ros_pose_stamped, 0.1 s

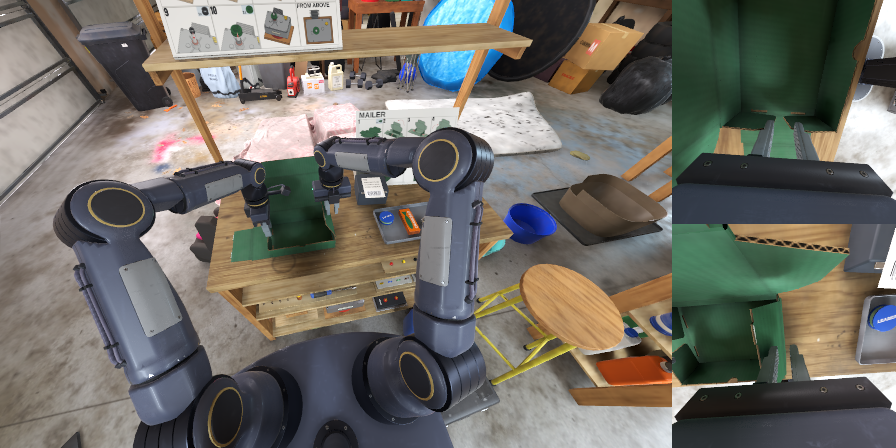R 541 -103 999, 1 0 -100, 0 -100 0, 16. L 540 119 953, -9 0 -100, -100 0 9, 28. Base. Head -12 52. Camera 45 -15 1562, 61 -12 -79, -20 -98 0
right_pose: {position: {x: 0.5409, y: -0.1029, z: 0.9990}, orientation: {x: 1.000, y: -0.002, z: 0.003, w: 0.001}}
right_gripper: {position: 0.0161}
left_pose: {position: {x: 0.5403, y: 0.1192, z: 0.9532}, orientation: {x: 0.706, y: -0.707, z: -0.033, w: 0.033}}
left_gripper: {position: 0.0281}
base: {forward: 0.0000, left: 0.0000, turn_left: 0.000}
head: {pan: -0.202, tilt: 0.902}

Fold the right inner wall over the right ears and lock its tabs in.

right_pose: {position: {x: 0.5419, y: -0.0950, z: 0.9896}, orientation: {x: 1.000, y: -0.003, z: 0.001, w: 0.000}}
right_gripper: {position: 0.0490}
left_pose: {position: {x: 0.5397, y: 0.1197, z: 0.9430}, orientation: {x: 0.706, y: -0.707, z: -0.035, w: 0.035}}
left_gripper: {position: 0.0312}
base: {forward: 0.0000, left: -0.0001, turn_left: 0.000}
